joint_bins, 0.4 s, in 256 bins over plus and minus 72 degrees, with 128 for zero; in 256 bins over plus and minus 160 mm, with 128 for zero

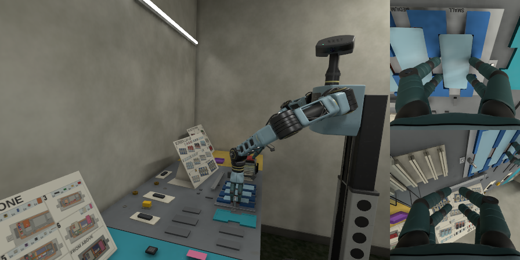R joints 71 67 -112 129 15 -39 16, 426 -154 161, 56 35 -75, 0 91 42, 12, tips 19 -14 131, 19 14 131, -19 14 131, -19 -14 131. L joints 69 37 -109 79 78 -56 -41, 474 210 35, 0 0 -100, 0 100 0, 49, tips 19 32 131, 19 -33 131, -19 -32 131, -19 31 131. Torso joints 833. Base. Camera 372 1243 521, 30 -94 -15, -95 -31 2

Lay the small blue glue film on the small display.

128 128 128 128 128 128 128 27 128 128 128 128 128 128 128 128 128 128 128 128 128 128 128 128 128 128 128 97 127 125 127 128 132 128 128 133 127 128 123 128 128 128 128 128
